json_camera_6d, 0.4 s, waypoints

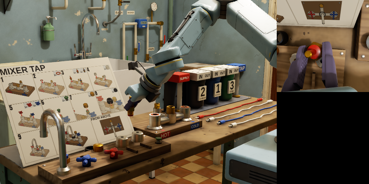R -17 40 1231, -53 68 51, 56 -17 81, 23. Base. Camera 399, 0 -98 -20
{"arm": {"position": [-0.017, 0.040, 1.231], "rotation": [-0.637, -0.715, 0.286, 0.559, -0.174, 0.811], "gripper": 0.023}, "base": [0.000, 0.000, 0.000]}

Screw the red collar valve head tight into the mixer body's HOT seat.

{"arm": {"position": [0.041, 0.028, 1.306], "rotation": [-0.673, -0.703, 0.230, 0.484, -0.184, 0.856], "gripper": 0.000}, "base": [0.000, 0.000, 0.000]}
